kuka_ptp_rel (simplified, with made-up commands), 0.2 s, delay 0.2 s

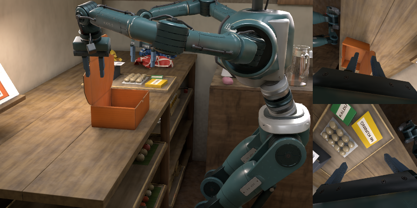R joints 113 50 -120 84 102 -79 -34, 529 -344 135, 5 -6 -100, -89 45 -7, 110. L joints 108 51 -99 79 115 -87 -54, 531 277 222, 4 -30 -95, 99 13 0, 36. Torso joints 318. Base. Camera 32 1606 552, 21 -93 -30, -98 -22 1

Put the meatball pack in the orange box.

R: PTP_REL {A1 -4.06, A2 -3.37, A3 0.28, A4 -12.61, A5 -0.75, A6 -0.10, A7 -17.70}
L: PTP_REL {A1 -0.62, A2 -3.92, A3 0.26, A4 -5.43, A5 0.23, A6 -0.57, A7 -1.56}
